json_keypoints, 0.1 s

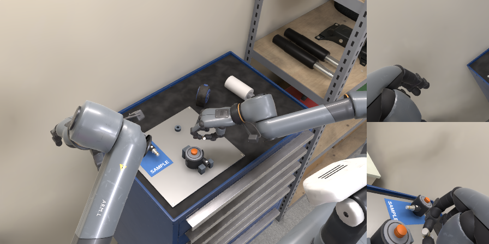R 551 -141 97, 26 21 -94, 67 67 34, 0, tips 18 33 107, 25 55 109, 6 45 64, -14 43 56. L 523 243 375, 0 0 -100, -100 0 0, 96, tips 17 13 122, 29 -106 123, 6 -107 125, -18 -107 121. Base. Camera -6 448 1100, 48 -44 -76, -64 -76 4
{"right": {"points": [519.9, -166.2, 209.8, 544.5, -147.3, 93.5, 557.8, -134.0, 100.2], "thumb": [17.5, 33.5, 107.1], "index": [24.6, 54.6, 109.3], "middle": [5.6, 44.9, 63.7], "ring": [-13.6, 43.0, 56.3]}, "left": {"points": [523.0, 243.2, 495.2, 464.7, 243.1, 375.3, 580.7, 243.1, 375.0], "thumb": [16.9, 12.7, 122.0], "index": [29.1, -106.0, 123.5], "middle": [5.6, -106.9, 124.6], "ring": [-18.0, -107.0, 121.0]}, "base": [0.0, 0.0, 0.000]}

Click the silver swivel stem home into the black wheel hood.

{"right": {"points": [476.7, -157.6, 196.8, 519.9, -145.1, 85.1, 530.8, -130.2, 92.7], "thumb": [19.0, 40.1, 104.8], "index": [23.6, 46.3, 103.3], "middle": [5.6, 44.9, 63.6], "ring": [-13.4, 42.6, 56.7]}, "left": {"points": [522.6, 242.7, 495.7, 464.5, 242.7, 375.7, 580.5, 242.7, 375.6]}, "base": [0.1, 0.0, 0.000]}
